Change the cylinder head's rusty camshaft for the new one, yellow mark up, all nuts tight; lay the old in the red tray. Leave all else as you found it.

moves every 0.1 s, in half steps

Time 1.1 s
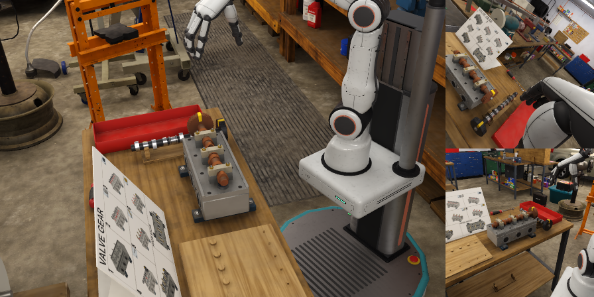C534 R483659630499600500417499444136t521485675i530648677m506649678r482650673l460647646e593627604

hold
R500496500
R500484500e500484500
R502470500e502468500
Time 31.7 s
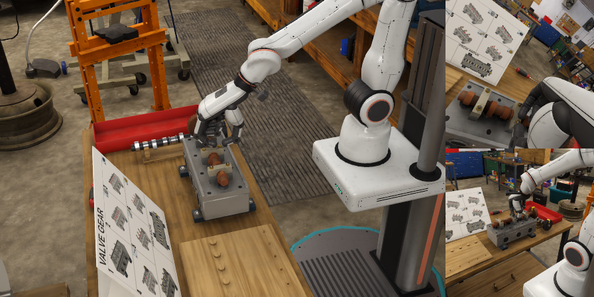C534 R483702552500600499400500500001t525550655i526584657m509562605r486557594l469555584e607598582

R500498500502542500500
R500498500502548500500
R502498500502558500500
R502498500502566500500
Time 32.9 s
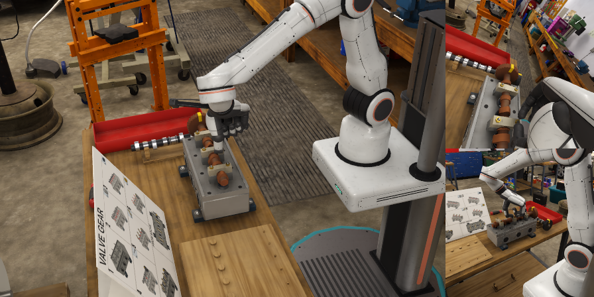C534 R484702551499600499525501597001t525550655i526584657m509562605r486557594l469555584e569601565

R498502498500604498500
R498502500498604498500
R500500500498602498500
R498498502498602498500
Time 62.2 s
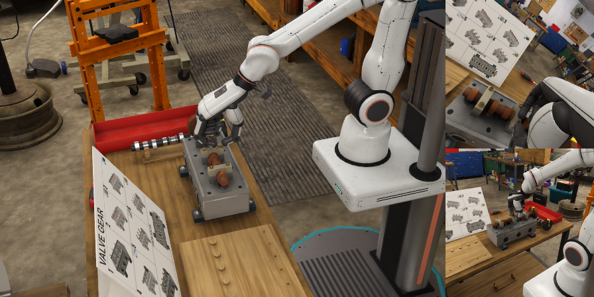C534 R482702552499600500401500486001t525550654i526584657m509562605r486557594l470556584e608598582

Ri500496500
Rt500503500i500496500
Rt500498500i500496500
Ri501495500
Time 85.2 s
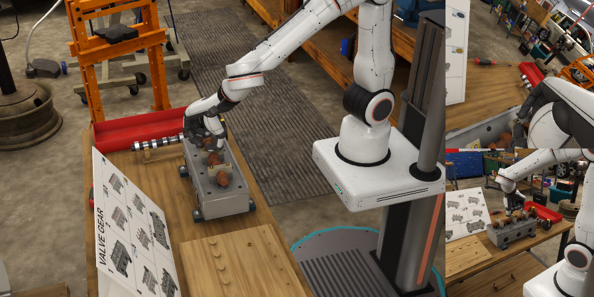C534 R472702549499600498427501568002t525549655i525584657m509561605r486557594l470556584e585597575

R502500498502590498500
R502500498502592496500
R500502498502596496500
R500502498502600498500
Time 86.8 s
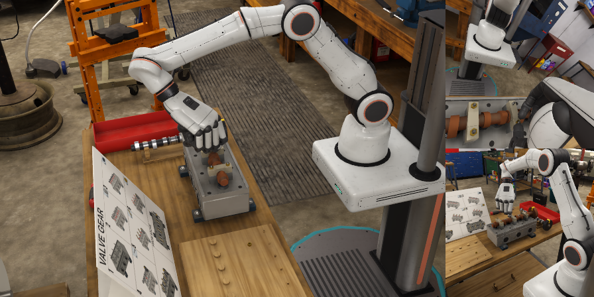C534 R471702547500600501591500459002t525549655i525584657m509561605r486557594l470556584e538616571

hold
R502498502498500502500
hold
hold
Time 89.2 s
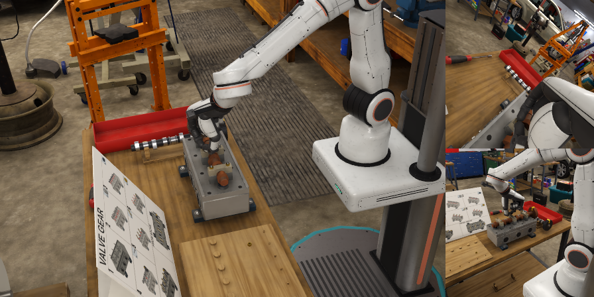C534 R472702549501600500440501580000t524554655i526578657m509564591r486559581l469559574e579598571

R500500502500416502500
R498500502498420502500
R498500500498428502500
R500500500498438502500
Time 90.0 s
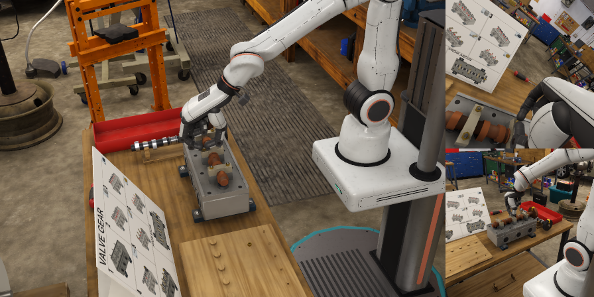C534 R471702549501600500400501495000t524554655i526578657m509564589r486561580l469560573e595597579

R502502500498466502500
R502502500498468500500
R502502500500468500500
R502502500500466500500
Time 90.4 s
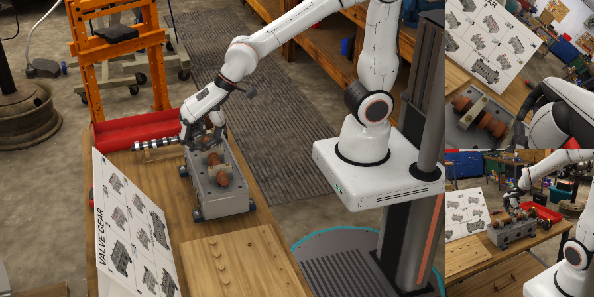C534 R471702549500600501405500470000t524554655i526578657m509564589r486561580l469560572e594597579

R502502500498466500500
R502502500498462498500
R500502498498456498500
R502502498498450498500
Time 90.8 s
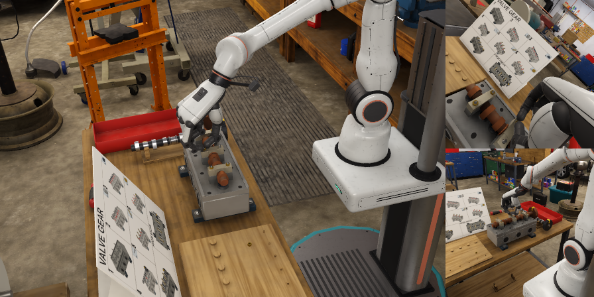C534 R471702549500600501418500443000t524554655i526578657m509564589r486561580l469560572e589597579

R502500500498444500500
R502502500498436498500
R502502500498428498500
R502502500498420498500
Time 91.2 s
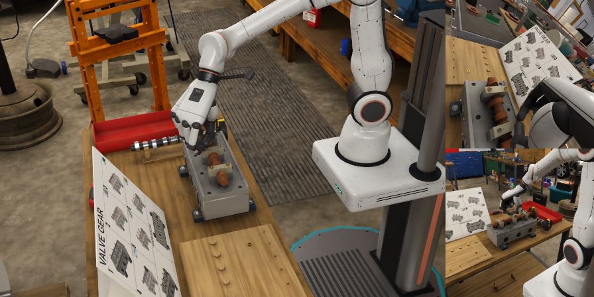C534 R470702548498600501454500411000t524554655i526578658m509564589r486561580l469560572e577598579

R502502498500414496500
R502502498500410496500
R502502498500408496500
R504502498500416496500
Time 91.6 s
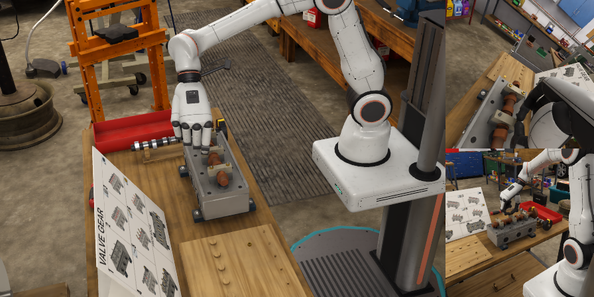C534 R470702548497600500520500402000t524554655i526578657m509564589r486561580l469560572e558604579

R502502500500452496500
hold
R502502502502498496500
R502502502502500496500
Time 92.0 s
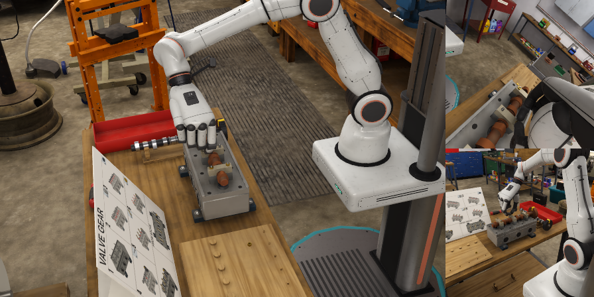C534 R470702547498600499541500409000t524554655i527578657m509564589r486561580l469560572e551607578

hold
R502498500500500500500
hold
hold
hold
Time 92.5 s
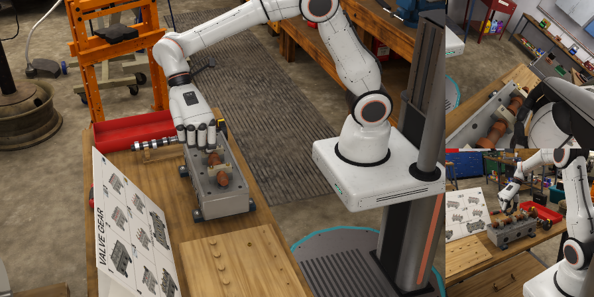C534 R470701547499600499542500409000t524553655i527578657m509564589r486561580l469560572e551607578

R502500502500510498500t502510495i501491495
R502502502500524498500t501504498i500496498
R502502504500554500500t500499500i500501500
R502502504500582502500
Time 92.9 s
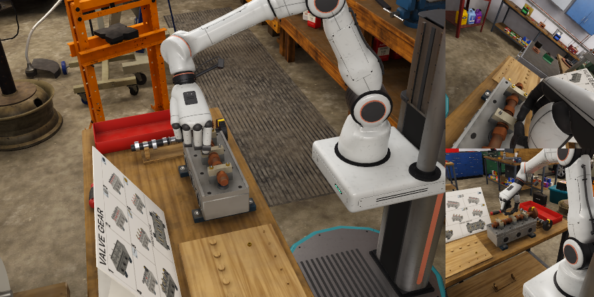C534 R470702548500600500513500401000t524553655i526578657m509564589r486561580l469560572e556605579

R502500506500594502500t500498500i500503500
R504498506500592502500t500497500i500503500
R504498504500586504500t501495500i500506500m500499502r500499501l500499501
R504496502500580504500t500497500i499504500m500499507r500497504l501498505
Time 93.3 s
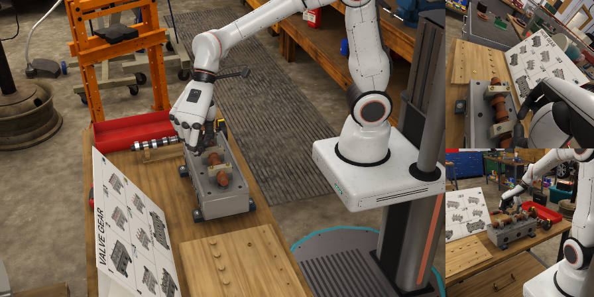C534 R470702548502600500448501414003t524549655i526583657m509564590r486561580l468559573e575599579

R504496502500570504500t500499500m500497511r500495507l500498504
R504496502502558506500t500501500m500498511r500498509l501498508
R502498502502552504500m499499508r500500506l501499505
R502498500502548502500m499500503r500499504l501500504
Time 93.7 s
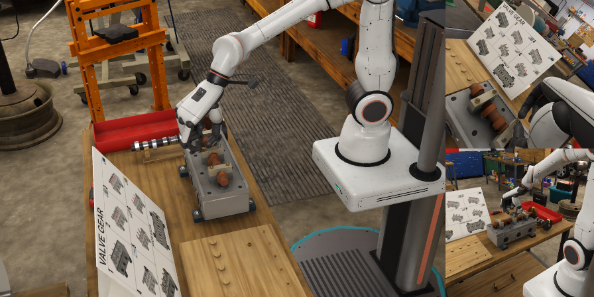C534 R471702549501600499416501445002t524549655i525585657m509561603r486558589l469557580e588597579

R502498502502544502500m500501503r500500503l500500502
R504496502502540504500i500499499r500500503l500500502
R502498500502536502500r500500503l500500502
R502498500502534502500r500500502l501500502
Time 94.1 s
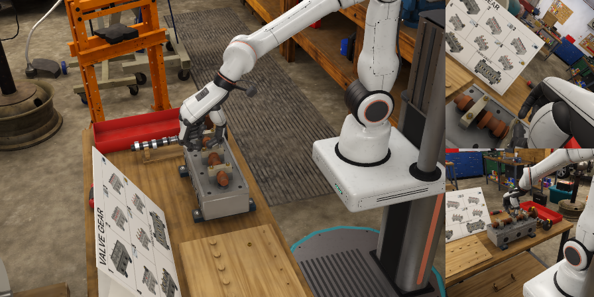C534 R471702549501600499404500473002t524549655i525584657m509562605r486557593l469557583e594597579

R502498502502534502500m499500501l501499501
R502498502502534500500l501499501
R500498500502534500500
R500498500502538500500
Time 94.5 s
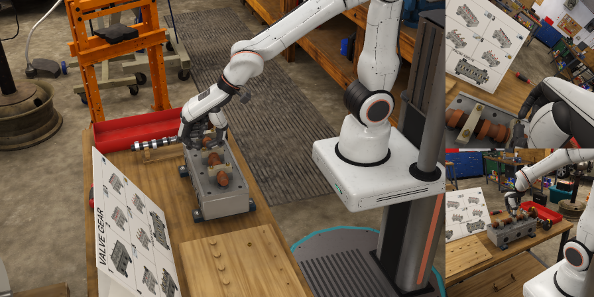C534 R471702549500600499400500499002t524549655i525584656m509562605r486557594l470556584e596597579

R502498502502542500500l500500501
R502498502502544500500
R502500500502554500500
R502500500502566500500
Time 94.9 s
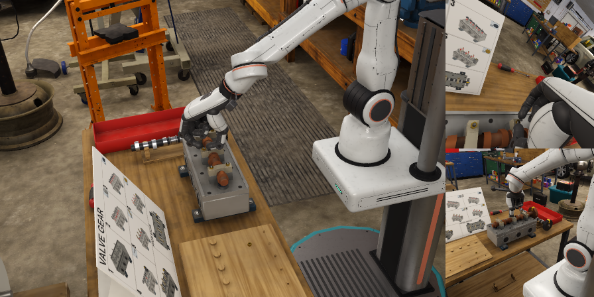C534 R472702549500600498407501537002t524549655i525584656m509562605r486557594l470556585e593597579

R502500498502574500500i501500500
R504500498504580500500
R504502498504586498500
R502502498502588498500
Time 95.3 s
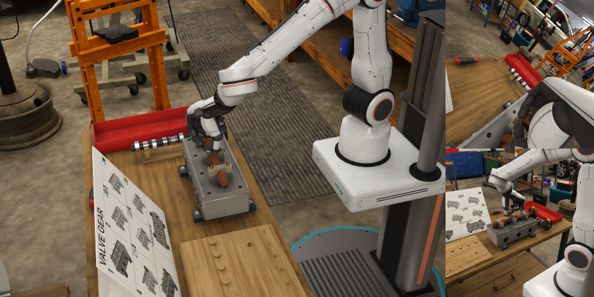C534 R472702549499600499446501584002t524549655i526584657m508562605r486557594l470556585e581598572

R502502498502592498500i499500500
R502502498502596496500
R500502498500600496500
R500502498500604496500
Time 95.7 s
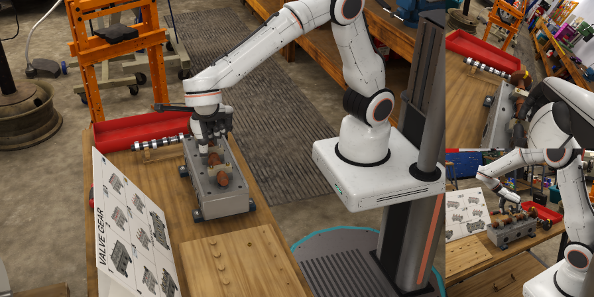C534 R473702548498600499517501598002t524549655i526584657m508562605r486557594l470556585e562604562

R500500498500604496500
R498500500500604498500
R498502500498604498500
R500502500498606498500
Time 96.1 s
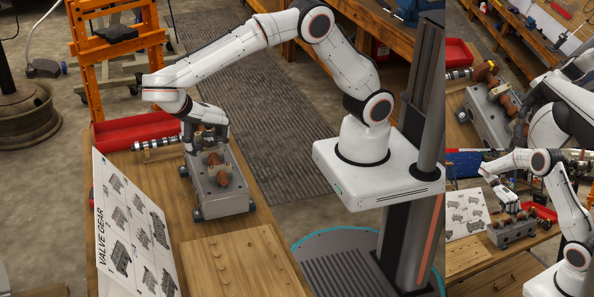C534 R472702547499600500583501556002t524549655i526584657m508562605r486557594l470556585e544614559

R500500502498604498500
R498498502496602500500
R498500502496600500500
R500500502496596500500
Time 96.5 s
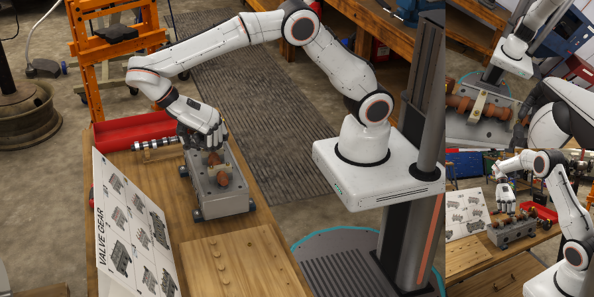C534 R471702547500600502599500483002t524549655i526584657m508562605r486557594l470556585e537618566

R500498502496576500500i500499500
R502496502496538502500
R502496502496510502500
hold
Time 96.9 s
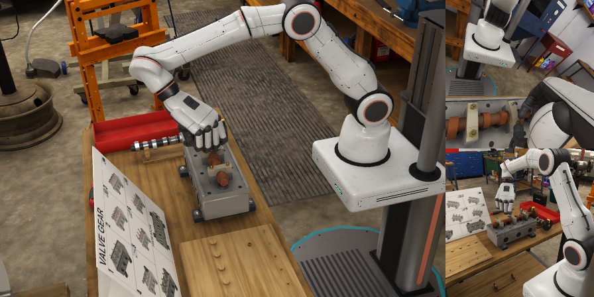C534 R471702547500600500591500458002t524549655i526584657m508562605r486557594l470556585e538616571

hold
R502500502498498500500t500505500i501495500
R502500502498494500500
R502500502500488500500t500505500i501495500m499500500
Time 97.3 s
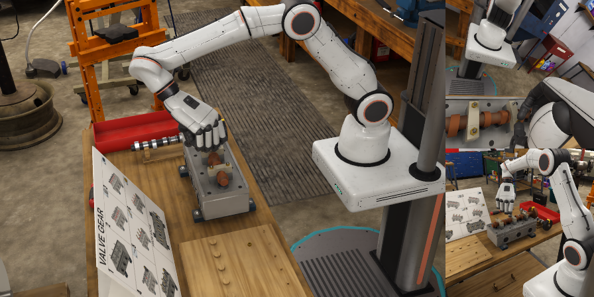C534 R471702547500600499592500460000t524553655i526581657m508562605r486557594l470556585e538616571

R502498500500480500500t500499500i501495500
R502498498500468500500t500501499i500498499
R504498500500454500500t500503498i500497498m501500498r500500498l501500498
R504500500502432500500t501505498i500496497m501500496r500500496l501500496
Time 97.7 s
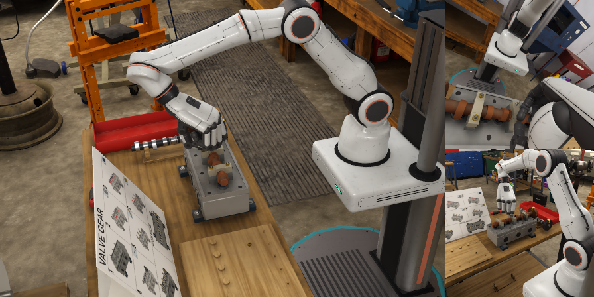C534 R472702547499600498599500489000t524553655i527578656m508562604r486557593l470556584e537617568

R504500500502414500500m501500496r500500496
R504500500502402500500t501505498m500500496r500501496l500501497
R504500502502400500500t500506497i500495498m500500496r500501497l500501497
R504500502504396500500t501506497m500500496r500501497l500501497
